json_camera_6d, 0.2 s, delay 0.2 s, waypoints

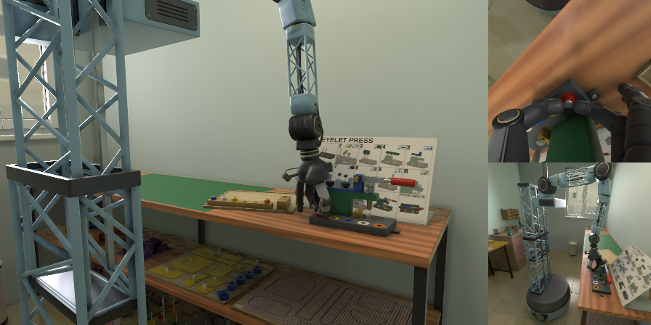R 241 159 1091, 19 97 15, -20 -11 97, 14, tips 0 -21 158, 30 95 176, 0 16 160, -30 95 176. Base. Camera 332, -1 -99 -12
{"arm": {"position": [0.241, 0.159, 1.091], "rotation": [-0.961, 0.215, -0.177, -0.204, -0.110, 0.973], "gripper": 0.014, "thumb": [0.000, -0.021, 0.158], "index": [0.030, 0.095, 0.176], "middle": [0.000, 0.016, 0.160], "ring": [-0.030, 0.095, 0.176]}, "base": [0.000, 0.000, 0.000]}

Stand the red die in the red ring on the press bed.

{"arm": {"position": [0.241, 0.158, 1.091], "rotation": [-0.962, 0.211, -0.175, -0.204, -0.122, 0.971], "gripper": 0.016, "thumb": [0.000, -0.022, 0.158], "index": [0.030, 0.094, 0.176], "middle": [0.000, 0.017, 0.160], "ring": [-0.030, 0.095, 0.176]}, "base": [0.000, 0.000, 0.000]}
